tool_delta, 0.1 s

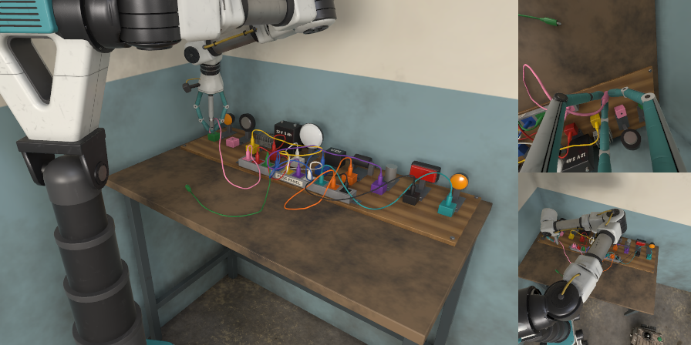R -161 476 1251, -5 98 19, -8 -20 98, 7, tips 0 -7 198, 12 7 199, -7 4 198. Base. Camera 608, -1 46 89, 100 1 0

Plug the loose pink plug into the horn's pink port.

R492533492504494478499t500513495i479487490m517492492 B500500500
